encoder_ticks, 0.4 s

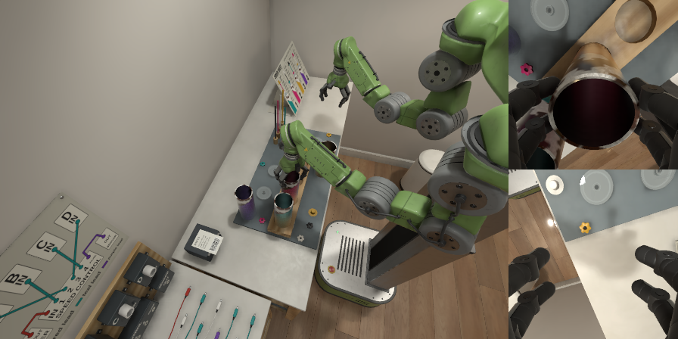R joints 39 -23 82 59 108 161 86, 379 -443 263, 0 0 -100, 96 -29 0, 77, tips 19 -47 146, 18 46 146, -18 46 146, -18 -47 147. L joints -22 -17 77 51 56 -143 123, 463 43 224, 0 0 -100, -71 -70 0, 59, tips 19 38 146, 18 -37 146, -18 -37 146, -18 38 146. Torso joints 831. Base. Camera 359 565 1022, 27 -52 -81, -93 -35 -8
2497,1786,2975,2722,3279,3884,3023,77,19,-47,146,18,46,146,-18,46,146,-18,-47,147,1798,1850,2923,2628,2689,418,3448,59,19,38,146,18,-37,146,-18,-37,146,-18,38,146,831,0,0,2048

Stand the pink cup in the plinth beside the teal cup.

2497,1786,2975,2723,3279,3884,3023,78,19,-47,146,18,46,146,-18,47,146,-18,-47,147,1797,1852,2892,2643,2665,450,3423,44,19,17,142,18,-6,137,-18,-7,138,-18,7,138,832,0,0,2048
